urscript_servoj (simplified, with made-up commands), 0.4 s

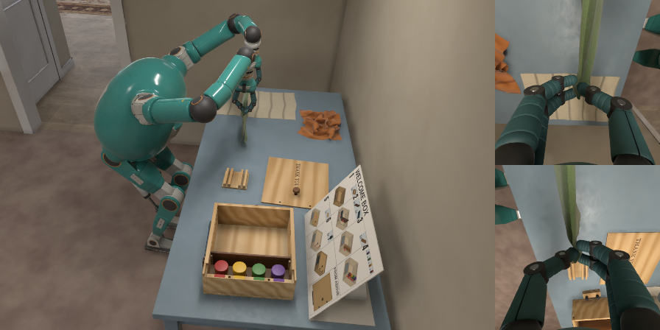R joints 137 64 -69 102 115 -105 71, 465 -118 214, 1 0 -100, 100 4 1, 0, tips 0 -7 143, 12 6 144, -12 6 144. L joints 145 63 -79 101 -61 99 -105, 459 101 215, 0 0 -100, -100 -5 0, 0, tips 0 7 142, 12 -8 145, -12 -7 144. Torso joints 329. Base. Camera 649 -1544 1090, -9 77 -63, 99 14 4
right: servoj([2.3873, 1.1126, -1.2015, 1.7795, 2.0016, -1.8269, 1.2449])
right: rq_move(255)
right: set_thumb([0.000, -0.007, 0.143])
right: set_index([0.012, 0.006, 0.144])
right: set_middle([-0.012, 0.006, 0.144])
left: servoj([2.5286, 1.0938, -1.3874, 1.7680, -1.0630, 1.7310, -1.8260])
left: rq_move(255)
left: set_thumb([0.000, 0.007, 0.142])
left: set_index([0.012, -0.008, 0.145])
left: set_middle([-0.012, -0.007, 0.144])
set_torso([0.329])
set_base([0.000, 0.000, 0.0000])

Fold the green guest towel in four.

right: servoj([2.3485, 1.0875, -1.2556, 1.7205, 1.9354, -1.7741, 1.1733])
right: set_thumb([0.000, 0.006, 0.136])
right: set_index([0.012, -0.004, 0.139])
right: set_middle([-0.012, -0.004, 0.139])
left: servoj([2.4824, 1.0704, -1.4371, 1.7139, -1.1240, 1.6810, -1.8938])
left: set_thumb([0.000, -0.006, 0.135])
left: set_index([0.012, 0.003, 0.140])
left: set_middle([-0.012, 0.003, 0.140])
